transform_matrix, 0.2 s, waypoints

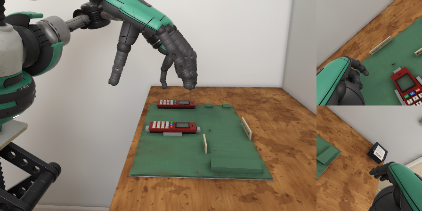R 496 -249 256, 0 0 -100, 100 0 0, 96, tips 15 -12 123, 21 106 124, 4 106 125, -13 107 122, -28 104 102. L 543 198 133, 0 1 -100, -100 -1 0, 48, tips 15 -4 123, 15 -89 124, 6 -43 74, -10 -40 66, -22 -39 60. Base. Camera 540 -726 365, -6 95 -31, 100 7 0
right matrix: -0.001 1.000 -0.001 0.496 1.000 0.001 0.000 -0.249 0.000 -0.001 -1.000 0.256; gripper: 0.096; thumb: 0.015 -0.012 0.123; index: 0.021 0.106 0.124; middle: 0.004 0.106 0.125; ring: -0.013 0.107 0.122; little: -0.028 0.104 0.102
left matrix: 0.007 -1.000 0.001 0.543 -1.000 -0.007 0.006 0.198 -0.006 -0.001 -1.000 0.133; gripper: 0.048; thumb: 0.015 -0.004 0.123; index: 0.015 -0.089 0.124; middle: 0.006 -0.043 0.074; ring: -0.010 -0.040 0.066; little: -0.022 -0.039 0.060
base: 0.000 0.000 0.000

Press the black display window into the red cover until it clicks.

done
